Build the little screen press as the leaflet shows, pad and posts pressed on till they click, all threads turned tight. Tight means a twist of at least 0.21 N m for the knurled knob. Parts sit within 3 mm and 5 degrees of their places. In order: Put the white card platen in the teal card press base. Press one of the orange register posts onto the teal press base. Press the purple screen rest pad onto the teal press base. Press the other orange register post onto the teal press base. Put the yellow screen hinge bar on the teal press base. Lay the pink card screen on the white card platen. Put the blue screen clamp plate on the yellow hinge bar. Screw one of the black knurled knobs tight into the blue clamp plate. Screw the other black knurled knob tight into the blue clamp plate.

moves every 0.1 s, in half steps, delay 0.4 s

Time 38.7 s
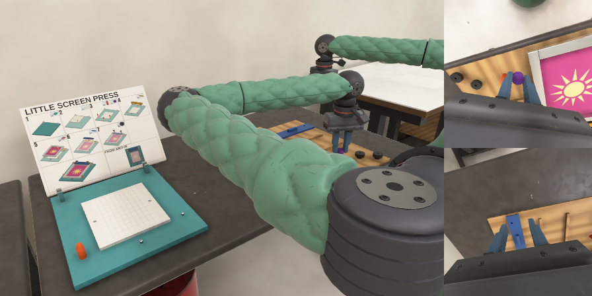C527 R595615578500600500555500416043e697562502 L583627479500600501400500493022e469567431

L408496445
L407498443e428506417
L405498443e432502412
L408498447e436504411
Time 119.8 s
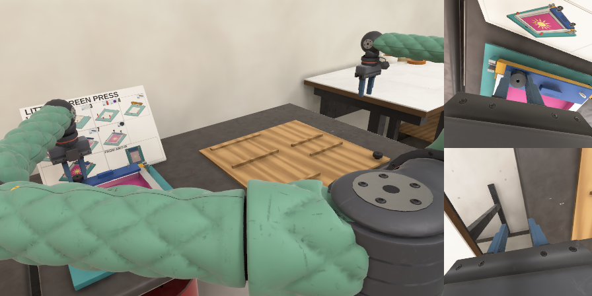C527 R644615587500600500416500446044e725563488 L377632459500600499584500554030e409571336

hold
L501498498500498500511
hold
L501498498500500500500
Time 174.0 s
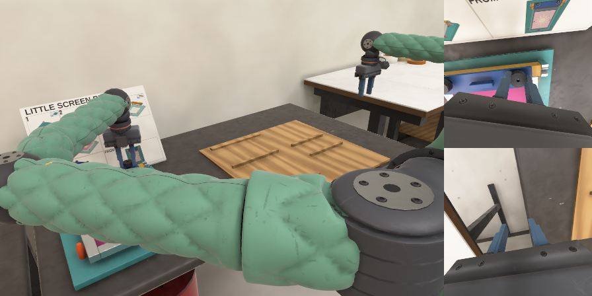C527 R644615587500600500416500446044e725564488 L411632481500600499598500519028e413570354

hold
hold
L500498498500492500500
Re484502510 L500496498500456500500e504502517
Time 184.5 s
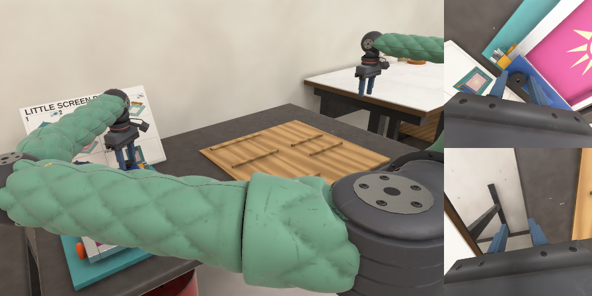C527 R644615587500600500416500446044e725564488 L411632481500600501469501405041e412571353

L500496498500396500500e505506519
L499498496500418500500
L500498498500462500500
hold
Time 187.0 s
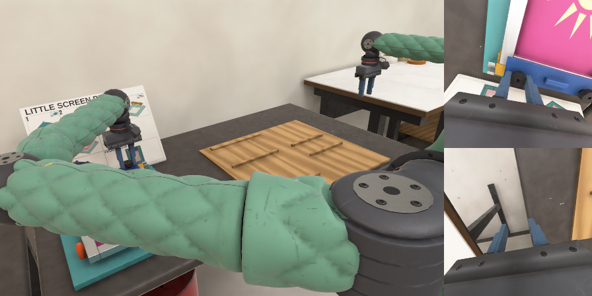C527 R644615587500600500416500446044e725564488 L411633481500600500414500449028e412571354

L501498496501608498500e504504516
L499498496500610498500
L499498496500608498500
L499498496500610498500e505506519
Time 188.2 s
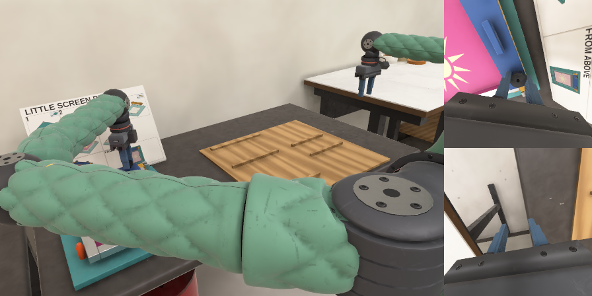C527 R644615587500600500416500446044e725565488 L411633481501600499501501600028e413571354

L500496498500524500500
hold
hold
L501496496500504500519
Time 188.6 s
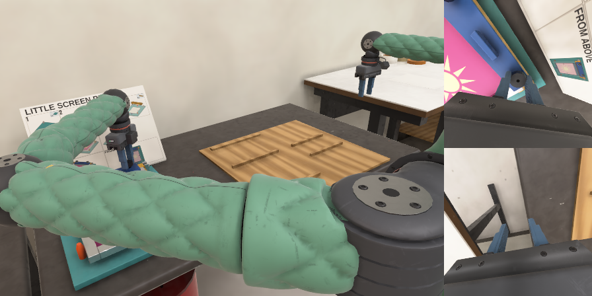C527 R644615587500600500416500446044e725565488 L411633481501600499530500596029e413572354

hold
hold
L500498498500504500500
L500496498
L500478498e504490516
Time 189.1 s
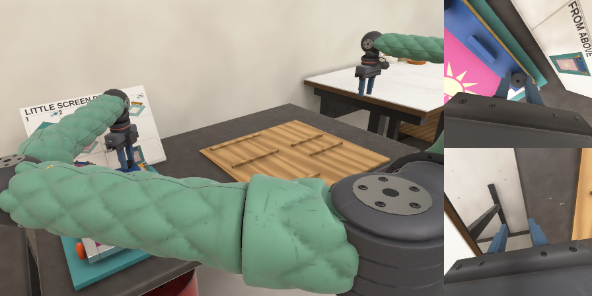C527 R644615587500600500416500446044e725565488 L411633481501600499533500594029e413572354

L500454498
L504428493
L512418483
L526418465
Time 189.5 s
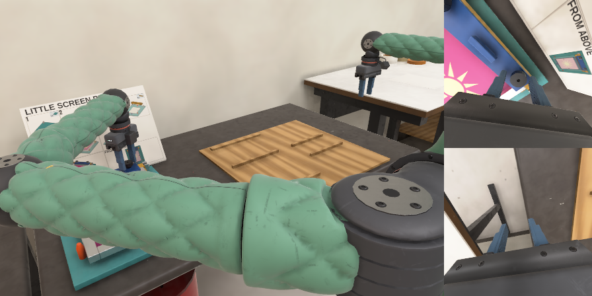C527 R644615587500600500416500446044e725565488 L411632481501600499535501594048e413572354

L541432449e494474468
L548448438
L548458438
L539472451
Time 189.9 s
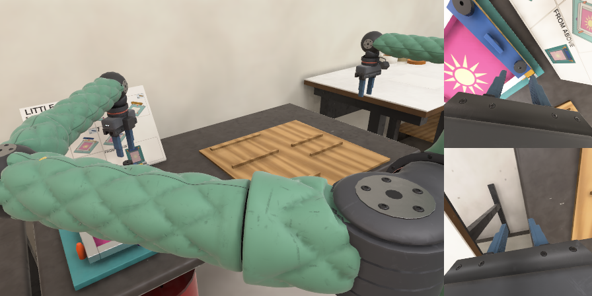C527 R644615587500600500416500446044e725565488 L413617479501600499535500594048e412566353

L529480466
L514490482
L504496493
hold
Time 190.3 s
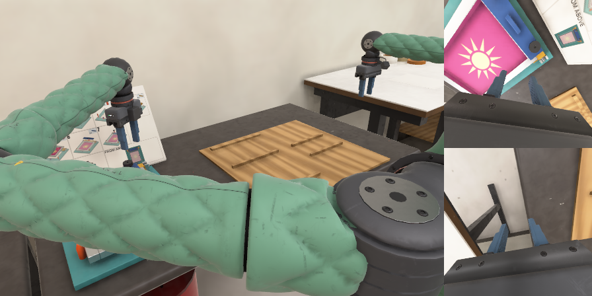C527 R644615587500600500416500446044e725565488 L423607467500600500535500594048e410562342

hold
hold
hold
hold
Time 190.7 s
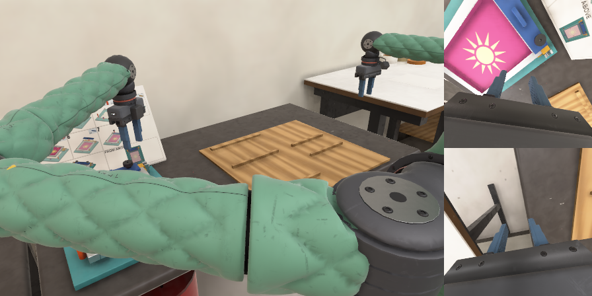C527 R644615587500600500416500446044e724565488 L425605464501600499535501594048e409561338

hold
hold
hold
hold
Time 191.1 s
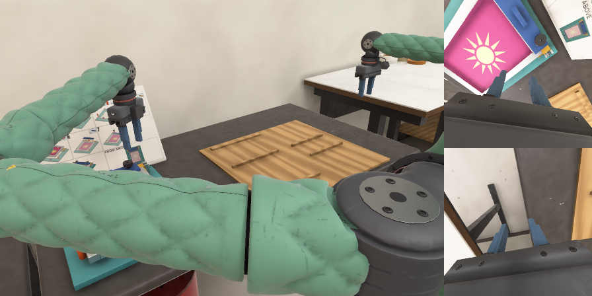C527 R644615587500600500416500446044e724565488 L425605464501600499535501594048e409561338

hold
hold
hold
hold
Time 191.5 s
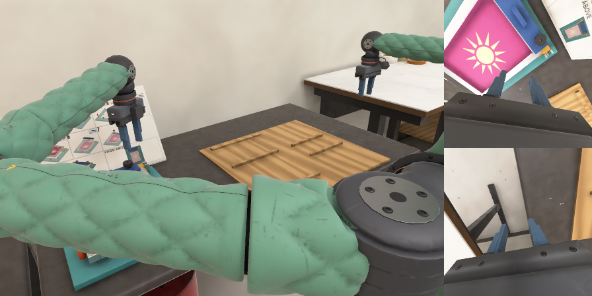C527 R644615587500600500416500446044e724565488 L425605464501600499535501594048e409561338

done
